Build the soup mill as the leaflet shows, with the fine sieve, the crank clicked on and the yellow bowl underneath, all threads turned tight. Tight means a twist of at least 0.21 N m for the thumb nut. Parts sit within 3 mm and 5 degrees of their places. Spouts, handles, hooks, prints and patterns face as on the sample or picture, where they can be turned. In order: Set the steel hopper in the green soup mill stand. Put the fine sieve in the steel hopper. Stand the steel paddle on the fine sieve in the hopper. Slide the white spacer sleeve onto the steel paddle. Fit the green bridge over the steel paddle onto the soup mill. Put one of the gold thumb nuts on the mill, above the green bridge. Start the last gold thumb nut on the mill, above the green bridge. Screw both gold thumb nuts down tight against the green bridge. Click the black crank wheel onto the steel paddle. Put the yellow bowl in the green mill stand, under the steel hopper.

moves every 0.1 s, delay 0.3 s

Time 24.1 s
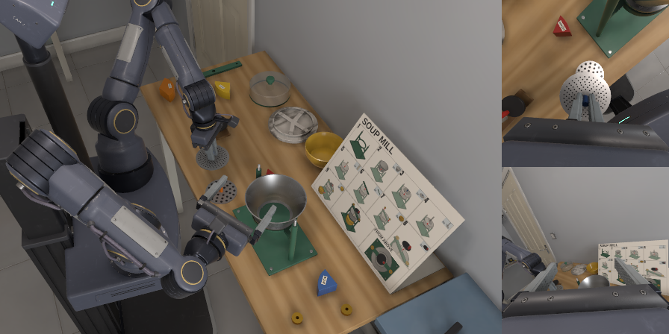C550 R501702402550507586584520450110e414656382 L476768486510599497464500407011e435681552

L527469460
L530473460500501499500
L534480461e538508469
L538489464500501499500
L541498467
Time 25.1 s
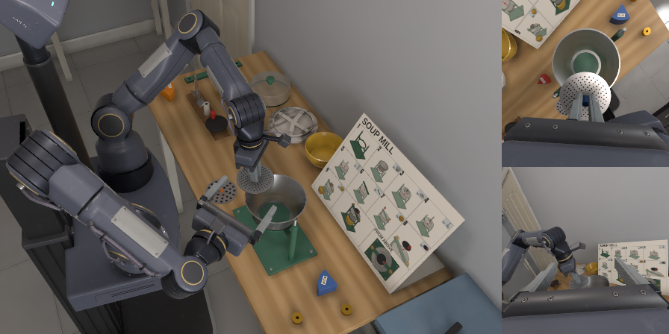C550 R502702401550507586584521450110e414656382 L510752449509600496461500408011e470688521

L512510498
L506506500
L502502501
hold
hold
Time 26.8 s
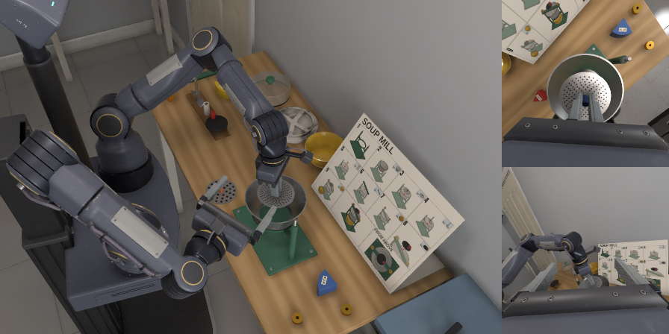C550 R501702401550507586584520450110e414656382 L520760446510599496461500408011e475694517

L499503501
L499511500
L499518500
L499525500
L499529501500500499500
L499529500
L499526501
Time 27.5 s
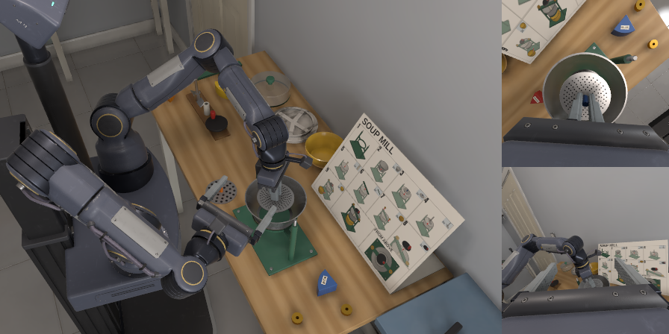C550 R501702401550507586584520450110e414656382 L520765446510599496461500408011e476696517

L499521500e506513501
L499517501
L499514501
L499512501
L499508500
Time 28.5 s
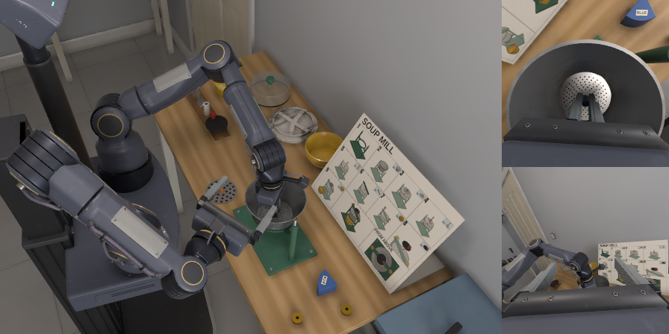C550 R501702401550507586584520450110e414656382 L520784446510599496461500408011e480705517

R498499501500500500460
R498499501500500500460
hold
R499500500500500500460
R499499500500500500460
hold
R498499501
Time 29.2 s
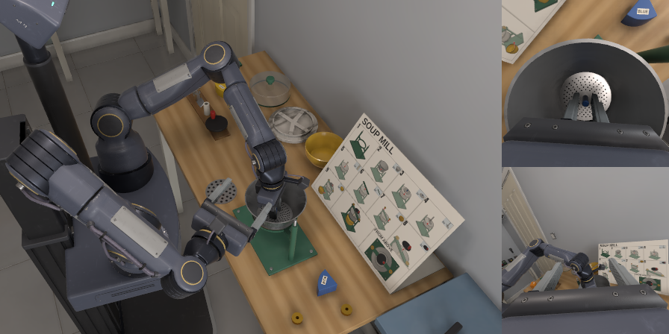C550 R501702402550507586584521450074e414656382 L520784446510599496461500408036e481705517

hold
hold
hold
L499498500
L498495500
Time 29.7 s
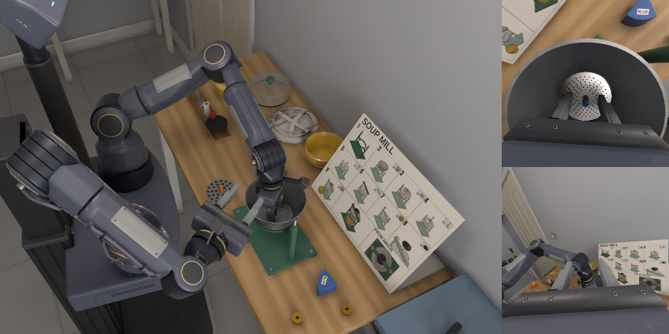C550 R501702401550507586584521450042e414656382 L520784446510599496461500408048e481705517

L498490501
L497484502
L495475503499500499500
R499499501 L492466506498499499500
R499499503 L488459510497497498500
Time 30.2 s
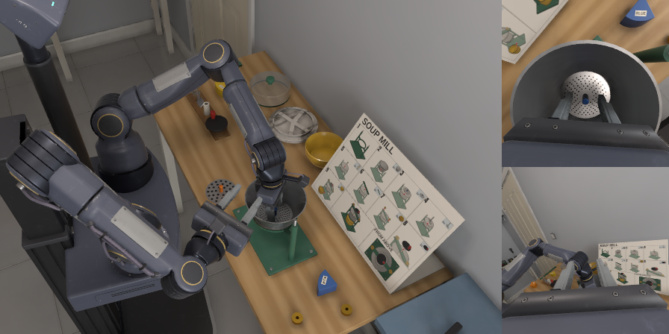C550 R501702401550507586584521450042e414656382 L519781447510599496461500408048e480703517

R501500507498500500500 L485455515496495497500
R504500517496499500500 L481455521496494497500
R508501528494498501500 L480454526495493497500e466476532
R510504541492497502500 L479457532494492497500
R511507549489496503500 L479462536494491497500
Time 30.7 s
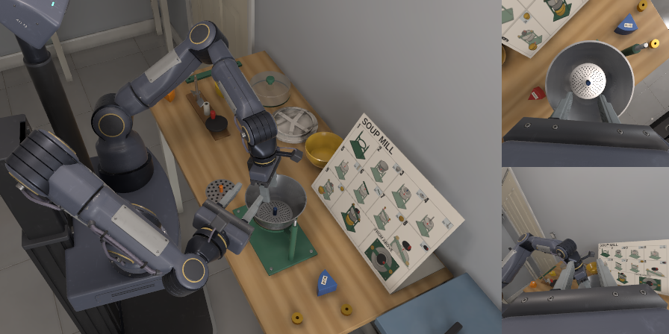C550 R502703403550508586584520450042e414656382 L515763451514599492465497406048e473694523

R510509554489496503500 L479467541495489497500
R508511556489496503500 L479470545496488497500
R504514556490497503500 L479476548497487497500e441484527
R501516556490497502500 L480482551497486498500
R498518556491497502500 L481487554498485499500
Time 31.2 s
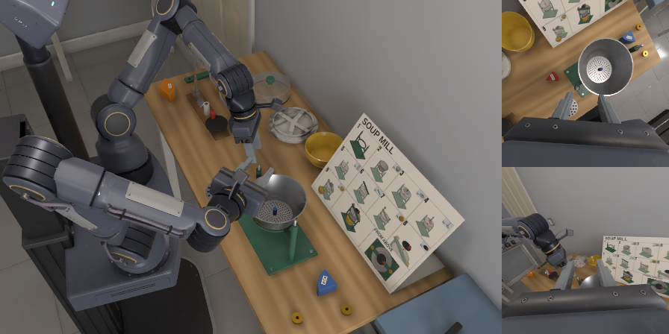C550 R509707429542526587587516453042e413657378 L504742472523596485483489402048e445679544

R495519556492497502500 L482490556499485499500
R492520553493497502500 L483494556501484499500
R489521553493497501500 L483497557501483499500e448492498
R487522553494497501500 L483499558502483499500e454497498
R485522552495498501500 L484501558502483499500e460501500
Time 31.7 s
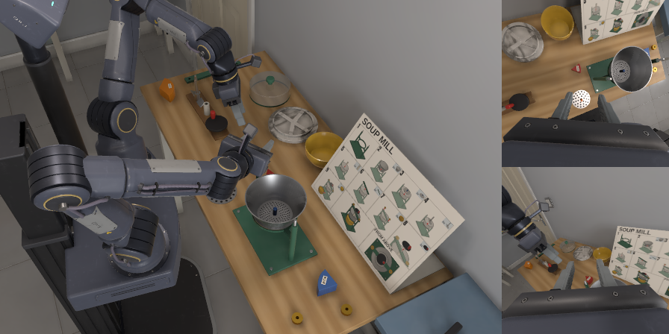C550 R508716457536541584589512456042e427656372 L495735499530595489508486401048e414672550

R483522552495498501500 L484502559503482499500e465504500
R482522551495498501500 L484503559504482499500
R481522550495498500500 L483503559505482499500
R479523550496498500500e567518533 L483503560505481498500
R477523550496498500500e560521542 L483503559505481498500
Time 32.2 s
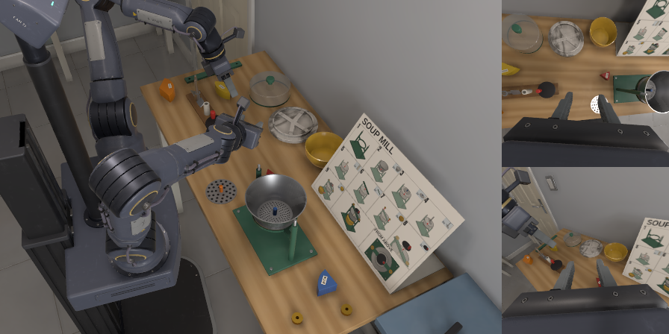C550 R501727484531550581591510459042e456659374 L487736529533594502537489408048e393673551

R477522549496498501500e549521550 L483502559506481498500
R476521547496499500500 L483501558506482498500
R476522547496499500500 L481501558506481498500
R475522547496499500500 L481501558506481498500
R474522547496499500500 L481499558507481498500
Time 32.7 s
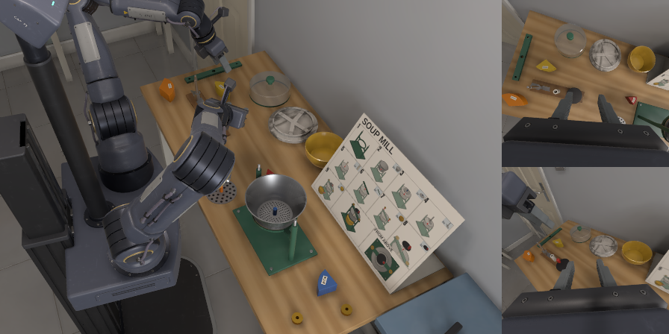C550 R490739510528556577592507461042e484668396 L479737560533592522565495424048e382676550

R474521545497499500500 L481498556507482498500e499494492
R473521545497499500500 L481497556507482498500e502493493
R473521545497499500500 L481496554507483498500
R473520545497499500500 L482494550507484498500
R472521545497499500500 L483494544506486498500
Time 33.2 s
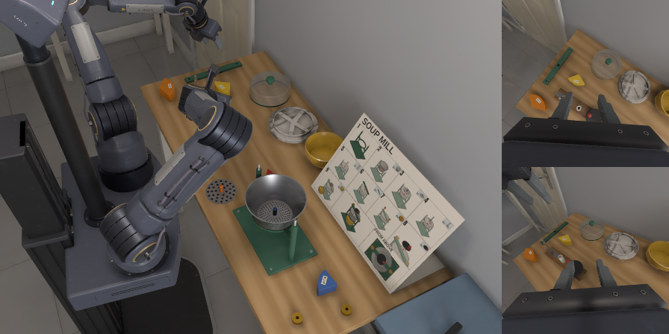C550 R478751535527562574592505462042e488678427 L470737590526588541586499449048e380675548

R472520544497499500500 L486494537505488499500
R471520544497499500500 L489496526504491499500
R472519543497499500500 L492496517503494499500
R472519542497499500500 L495497509
R473517540497499500500 L497498504501498500500
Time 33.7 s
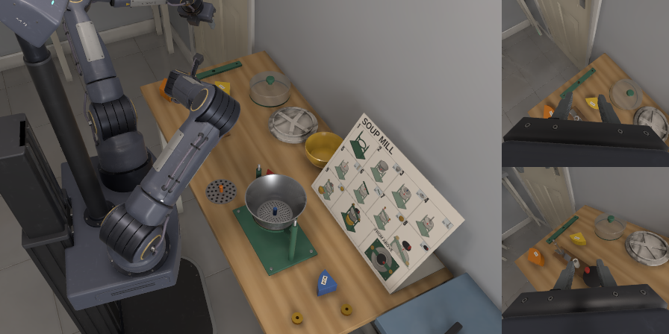C550 R464762559526567570593502463042e479690453 L463735612517583553595500470048e382674548

R477514534
R480512529499499500500 L499498499
R486508522
R490505515499500500500
R494502508
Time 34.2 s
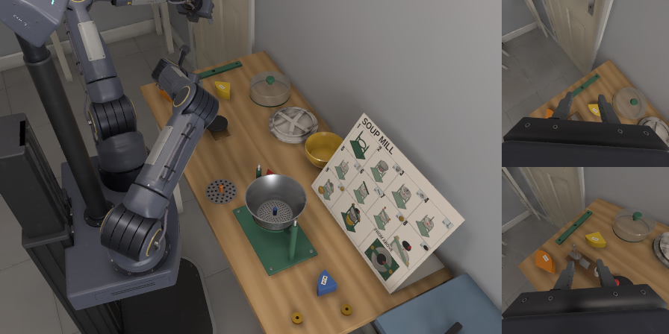C550 R452772578525570567594500465042e466705470 L461735615515582555596500474048e383674549

R496500504
R498500502
hold
hold
hold
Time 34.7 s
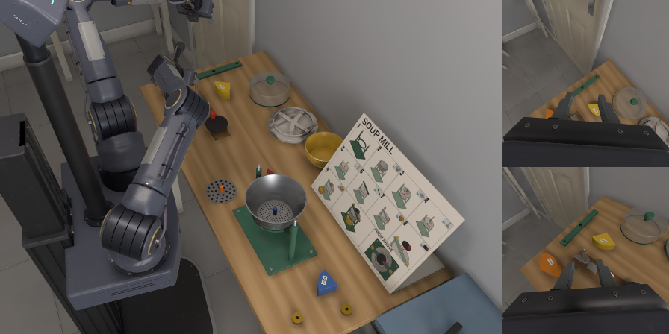C550 R449774583525571566594500465042e461710474 L461735615515582555596500473048e383674549

hold
hold
R499498498 L500499497
R499497497
L500498497
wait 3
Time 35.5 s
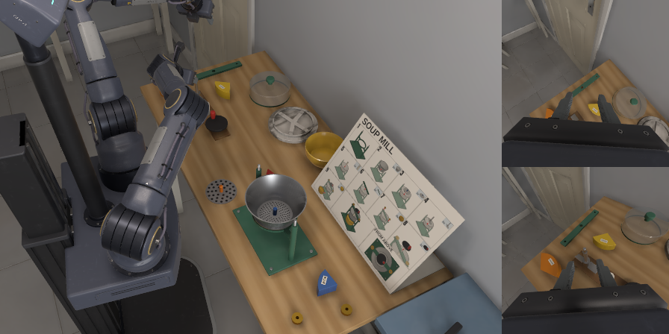C550 R449773583525571566594500465042e461709474 L462735614515582555596500473048e383674548

R499500499
R499501500
R500505503
R501508506
R503513510501501499500
R504517513
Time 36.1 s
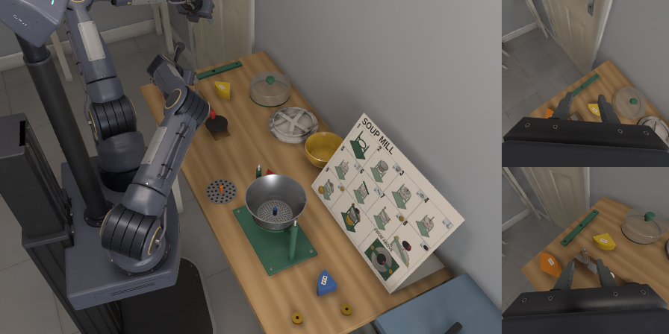C550 R449774583525571566594500465042e461710474 L462735614515582555596500473048e383674548

R506519516
R506518516500501500500
R505516514
R504513511
R503507507
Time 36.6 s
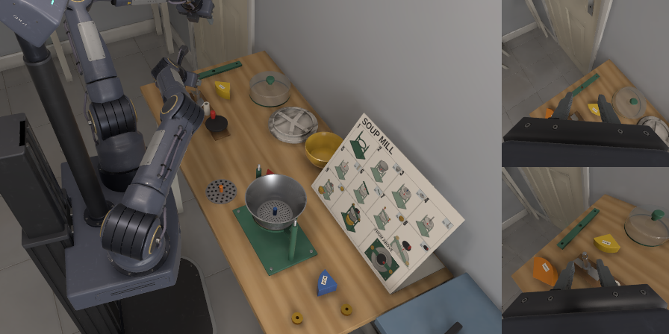C550 R451783591526571566593500463042e456722479 L462735614515582555596500473048e383674548

R502504503
R501502501
hold
hold
hold
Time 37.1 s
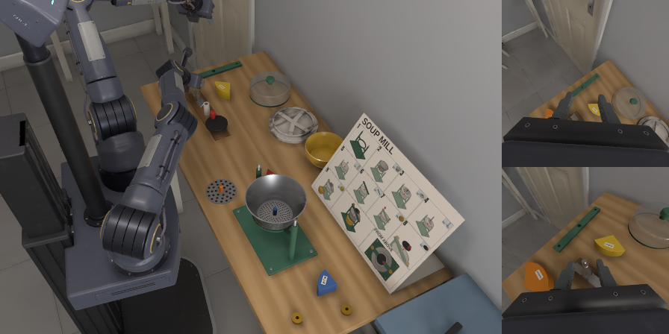C550 R453788595526571566593500463042e452729481 L462735614515582555596500473048e383674548

hold
R499499498500500500460
R499499499500500500460
R499499499500500500460
hold
R499499498500500500468
hold
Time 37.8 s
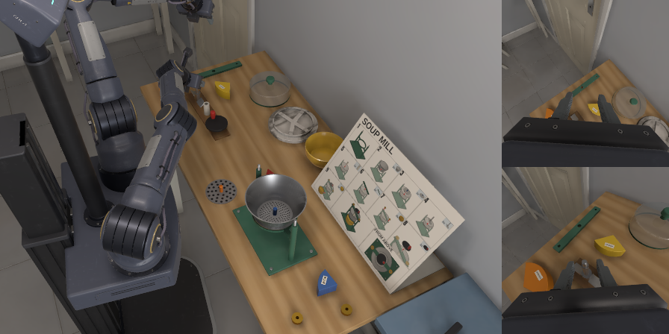C550 R453788596526571566593500463032e451730481 L462735614515582555596500473048e383674548

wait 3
R500498498
R500495498
R500490498
R499484497
R498477495
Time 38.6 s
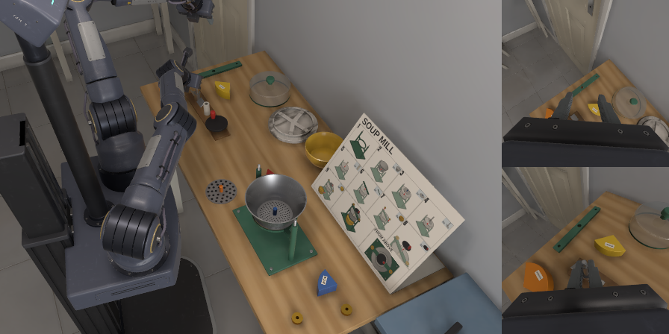C550 R453787595526571565593499463010e451729481 L462735614515582555596500473048e383674548

R498471491
R498465485
R500461477
R501459469
R506459462
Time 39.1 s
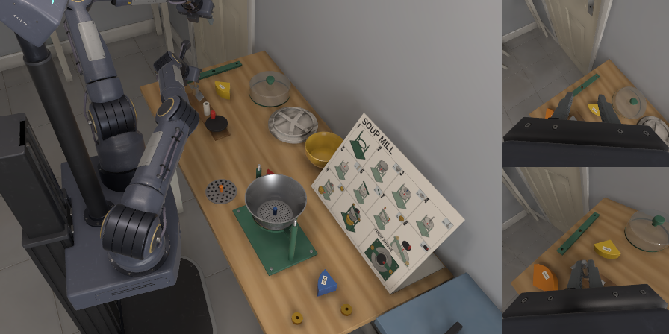C550 R452776593526571566593500463010e455719479 L462735614515582555596500473048e383674548

R510462458
R515465456500501500500
R519467454
R521469453
R523472453
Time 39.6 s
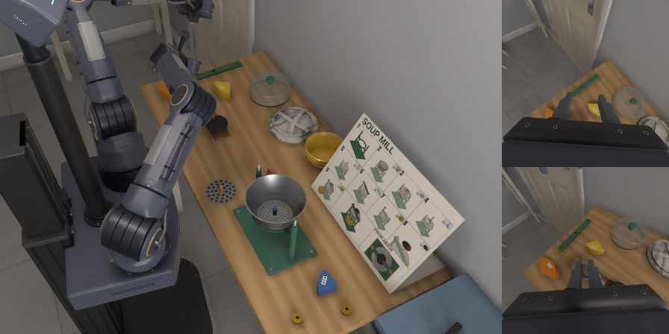C550 R455758576527570566593499463010e466701468 L462735614515582555596500473048e383674548

R525474453
R527476452
R527477451
R527479451
R527481452
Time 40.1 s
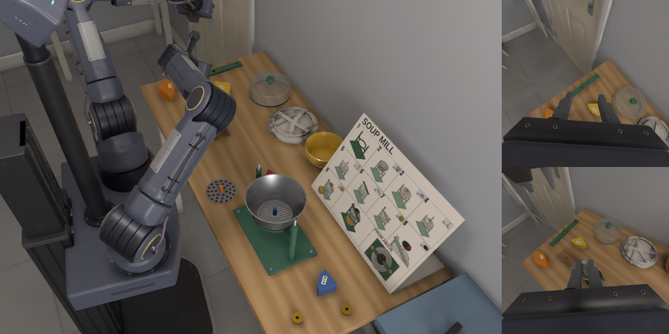C550 R468742551527570566593500462010e482682442 L462735614515582555596500473048e383674548

R529481451
R529483451e509490446
R530484450e506493444
R529486451e501494445
R528487450500501500500e496495445
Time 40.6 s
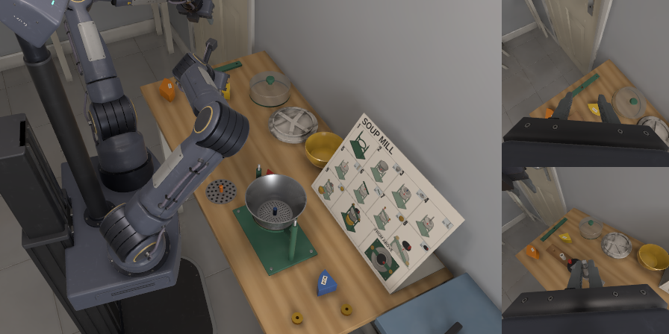C550 R483733526527570566593500462010e488673414 L462735614515582555596500473048e383674548

R528489450
R529491449
R528492448
R527493448
R526495448
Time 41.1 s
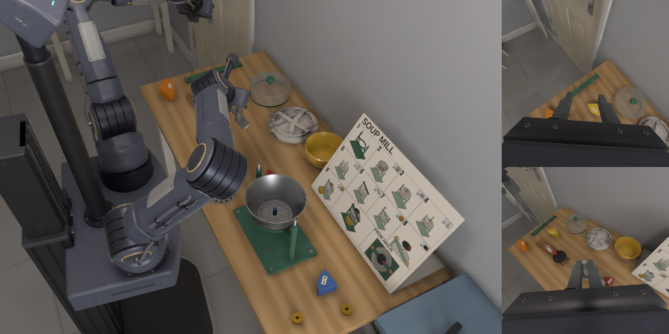C550 R497727500528570565592500461010e485671385 L462735614515582555596500473048e383674549

R525498447e486512452
R523501446e487518452
R521504444e487523451
R518508444
R514510446
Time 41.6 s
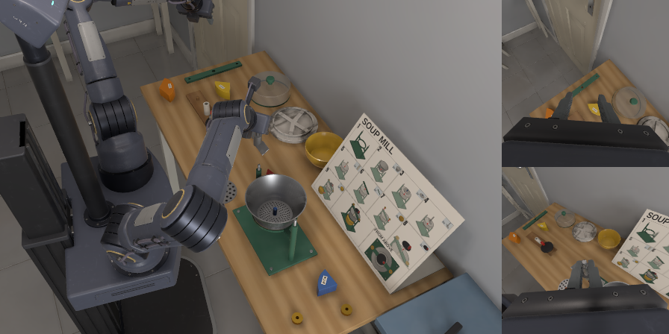C550 R510726474528571565592500461010e476675360 L462735614515582555596500473048e383674549

R510514447500501500500
R505517450
R500520456
R497519464
R495516473
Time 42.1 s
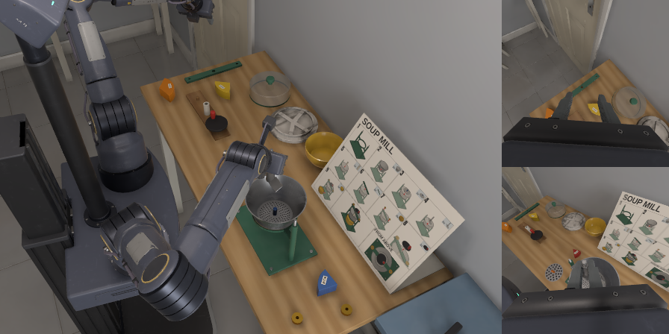C550 R516733446528571565592499461010e467690337 L462735614515582555596500473048e383674549

R495512481
R496507489
R498504494
hold
R498500499
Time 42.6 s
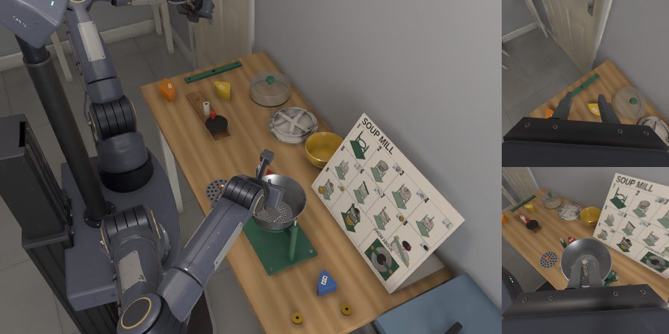C550 R514740434528570565592499461010e460701327 L462735614515582555596500473048e383674549

hold
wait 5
R499500500
hold
hold
hold
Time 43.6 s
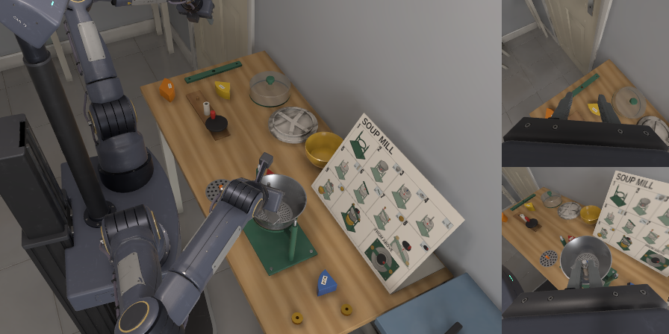C550 R514741433528571565592500461010e459701327 L462735614515582555596500473048e383674549

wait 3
R499500501
R500501503
R502503507
R504505512
R507509519
R508512524
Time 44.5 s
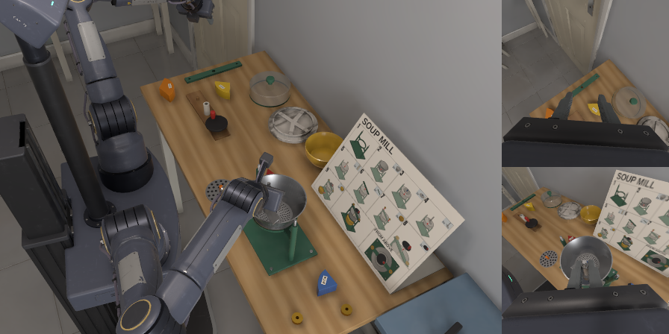C550 R514742435528571565592500461011e461700328 L462735614515582555596500473048e383674549

R508514524
R508515521
R506518515
R503520510499500499500
R500520504
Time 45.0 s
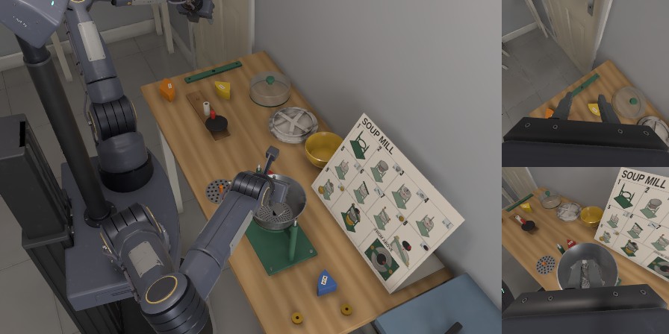C550 R519749446528571565592500461011e472694337 L462735614515582555596500473048e383674549

R499518501
R499517499
R499516499
R499515499
R499514499
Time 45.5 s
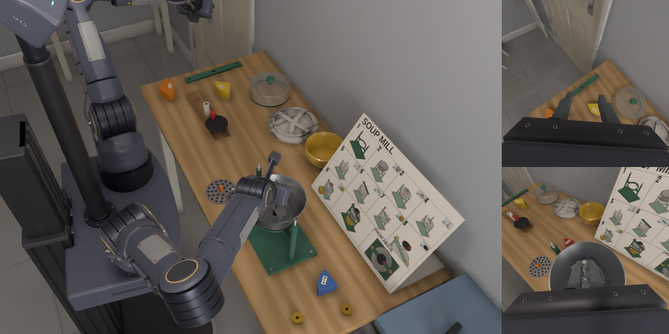C550 R520759449529571564592499461011e477693341 L462735614515582555596500473048e383674549

R499511499
R499507499
R499504500e501498503
Re500498502
hold
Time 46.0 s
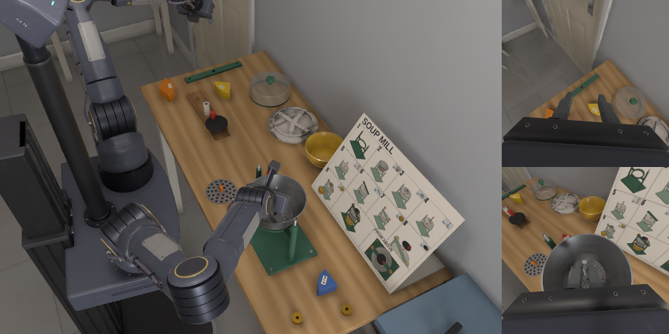C550 R520766449529571564592499461011e480694342 L462735614515582555596500473048e383674549

hold
hold
R499501499500500501540
R499501499500500501540
R499501499500500500540
R499501499500500500540
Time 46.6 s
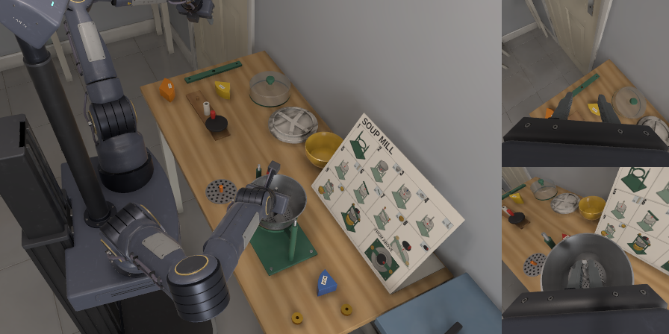C550 R520766449528571565592499461011e479693343 L462735614515582555596500473048e383674549

R499500499500500500529
hold
hold
hold
L499500498
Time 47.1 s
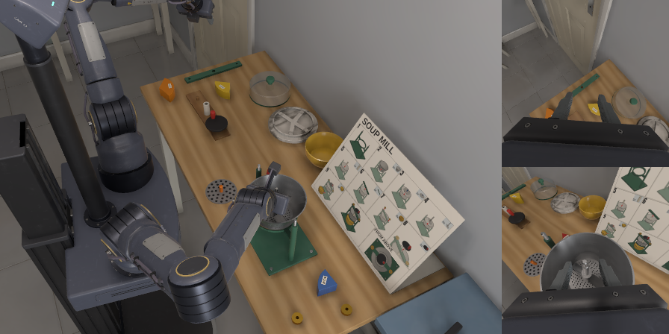C550 R520766449528571565592499461053e480694343 L462735614515582555596500473048e383674549

R499498499 L499502497
R498495496 L499508492
R497492493 L499516485500499500500
R494488488 L499526475499497500500
R492483483 L500534468499496500500e505496498
R491481476498500501500 L500539463500496500500e507498502
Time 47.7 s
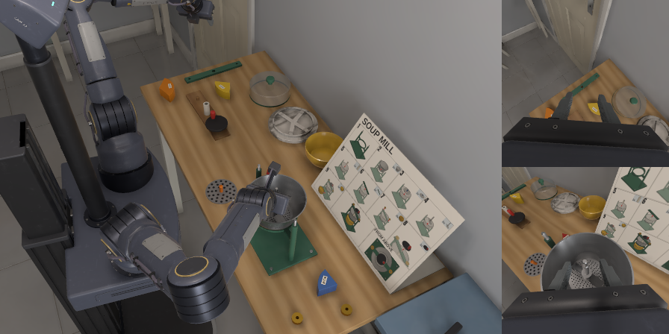C550 R520765448528571564592499461054e478694341 L462737612515582555596500473048e383674548

R491482469497500501500 L500542462500496500500
R492487462494500503500 L500543461499496500500
R494494454490500504500 L500544460498496500500
R498503449487500506500 L499543460499495500500e515519524
R503513447485499507500 L499541462499495500500e518525529
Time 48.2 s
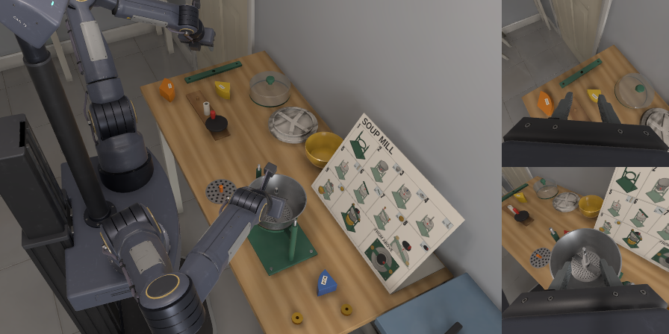C550 R516757436528573562592499461054e463696331 L462756596511582556598500480048e387673549

R509521446483499507500 L500540464499496500500e521528530
R515527448482500507500 L501536467499497500500e524529528
R519533450482500507500 L500530473499497500500
R521535454482500507500 L500521480
R522535457483500507500 L499513487
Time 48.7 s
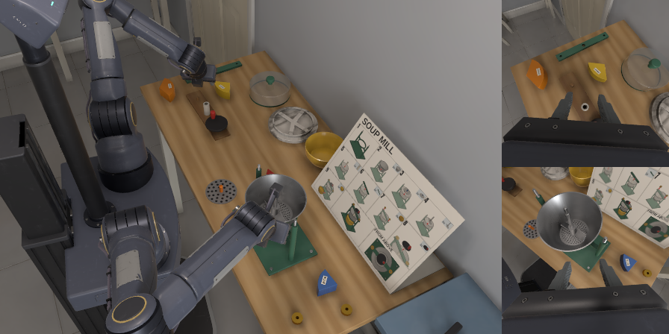C550 R517762410518589542592499462054e456698327 L462778576507583555599500487048e397686563

R522535459483500506500 L499507493500499500500
R520532463485500505500 L499503497
R517527468486500505500
R513520474489500504500
R508514482492500502500 L499500500
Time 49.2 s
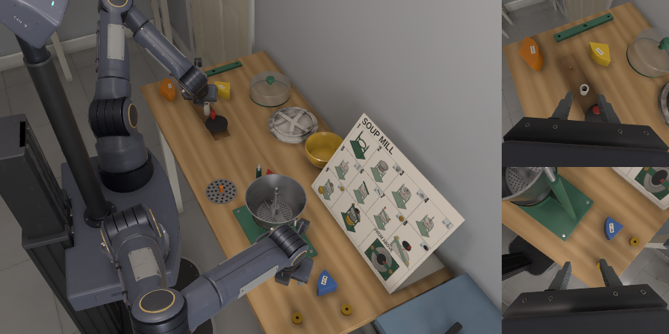C550 R527778390507598518592500462054e465699330 L462786568506583555599500490048e403692567

R504508489495500501500e507507501
R502504494
R501501497
hold
hold
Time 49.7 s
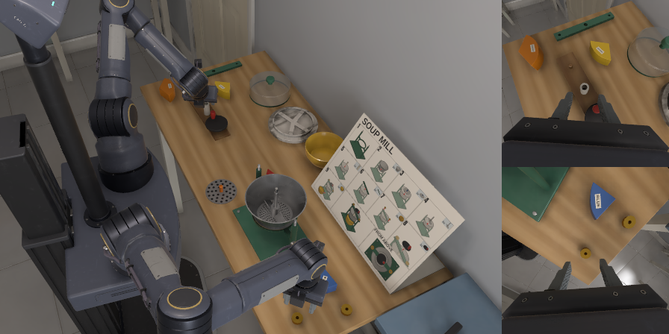C550 R533788378500600501593500462054e474704332 L462787568505583555600500490048e404692568

hold
hold
hold
L499500501
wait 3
L499500501
L499502502
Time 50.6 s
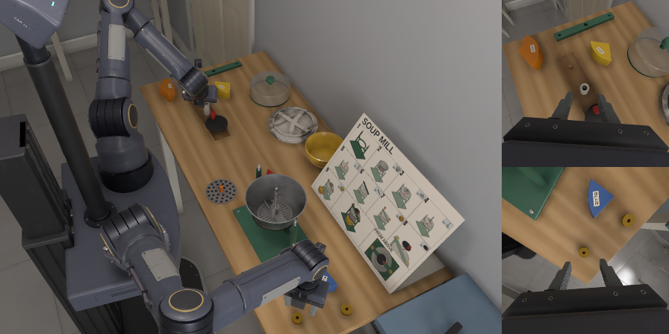C550 R533788377501600501593500462054e474704332 L462787568505583555600500490048e403692568

L499507504
L499511506
L499517510
L499520513
L499520513e499519510
L499516511e498517508
